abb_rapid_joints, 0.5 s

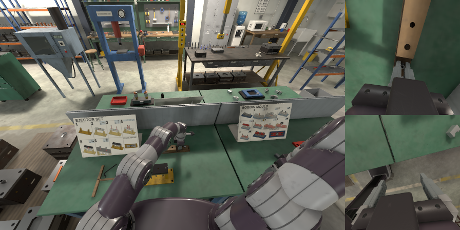R joints 60 13 22 105 0 40 -60, 239 -500 258, 0 0 -100, 0 -100 0, 94. L joints -28 73 13 47 1 46 122, 532 -68 40, 0 -1 -100, 100 7 0, 12. Torso joints 830. Base. Camera 25 -4 860, 72 -1 -69, -2 -100 0
T_ROB_R: MoveAbsJ [60.1,13.0,22.2,104.7,0.0,40.1,-60.1], vmax, fine, tool0;
T_ROB_R: g_MoveTo 94.0;
T_ROB_L: MoveAbsJ [-28.3,73.1,13.1,47.0,0.6,46.3,121.9], vmax, fine, tool0;
T_ROB_L: g_MoveTo 11.8;
Set_torso [829.5];
Set_base [0.0,0.0,0.0];

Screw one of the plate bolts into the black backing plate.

T_ROB_R: MoveAbsJ [60.2,13.0,22.2,104.7,0.0,40.1,-60.2], vmax, fine, tool0;
T_ROB_L: MoveAbsJ [-28.3,68.1,13.9,50.4,0.6,47.0,122.0], vmax, fine, tool0;
T_ROB_L: g_MoveTo 0.0;
